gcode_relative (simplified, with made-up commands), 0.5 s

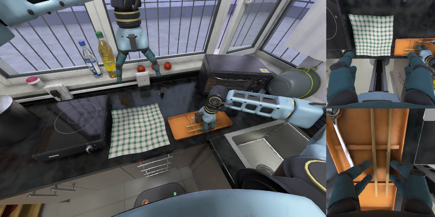R 387 -310 25, 1 0 -100, -100 -3 -1, 40, tips 19 -29 131, 19 28 131, -19 28 131, -19 -28 131. L 474 -20 342, 0 0 -100, 0 -100 0, 112, tips 19 66 131, 19 -66 131, -19 -66 131, -19 66 131. Base. Head -14 50. Camera 128 -21 551, 62 -15 -77, -24 -97 0

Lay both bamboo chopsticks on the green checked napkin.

T1 G91 G1 X2.5 Y-0.3 Z-7.5 A0.0 B0.0 C0.0 S34.8
T1 M100 (thumb) 0.0 1.2 0.5
T1 M100 (index) 0.0 -1.2 -0.4
T1 M100 (middle) 0.0 -1.2 -0.4
T1 M100 (ring) 0.0 1.2 -0.4
